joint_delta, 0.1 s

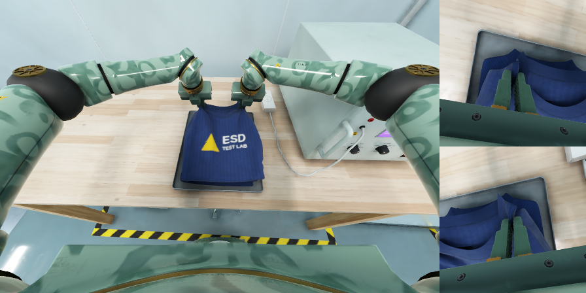R joints 95 20 -98 77 -131 79 41, 632 -92 131, 37 5 -93, -1 -100 -5, 5. L joints 95 18 -97 73 -130 78 36, 640 80 130, 37 -6 -93, -4 -100 5, 7. Torso joints 311. Base. Head 0 56. Camera 148 0 535, 57 0 -82, 0 -100 0

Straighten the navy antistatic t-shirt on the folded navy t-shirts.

R481481502450513485475499 L480483502455506481481499 B500500500
